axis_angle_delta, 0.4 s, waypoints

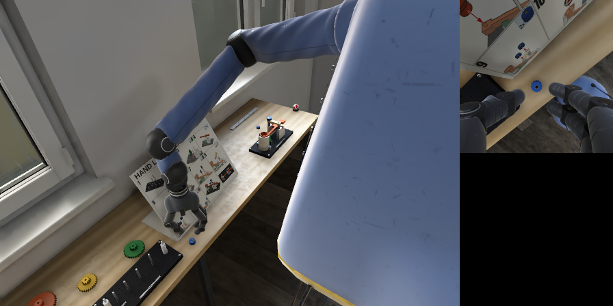R 582 25 840, 0 0 -100, -71 -71 0, 34, tips 0 -29 177, 15 28 178, -15 27 178. Base. Camera 8 454 1701, 50 -61 -62, -81 -58 -8

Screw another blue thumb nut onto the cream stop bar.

position: -0.1 0.5 -5.5; rotation: -0.69 0.73 0.04 1.6; gripper: 3.3; thumb: 0.0 0.0 0.0; index: 0.0 -0.1 0.0; middle: 0.0 0.0 0.0
